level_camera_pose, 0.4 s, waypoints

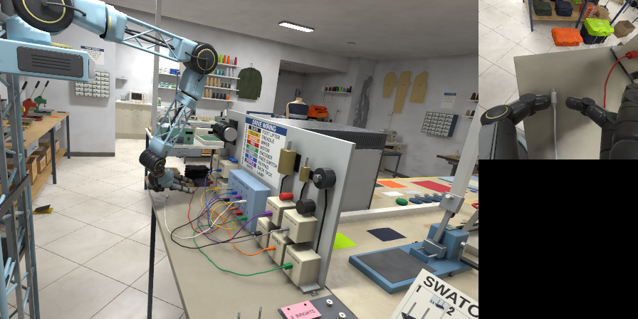R -309 514 1298, 8 72 69, 98 -17 6, 24, tips 0 -24 158, 30 122 160, 0 22 160, -30 125 157. Base. Camera 565, 3 24 97, 99 -11 0
R423629574508572569598483506024t500500500i500500500m500500500r500500500 B500500500

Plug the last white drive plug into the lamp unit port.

R423639576510572569598483504023i500504496
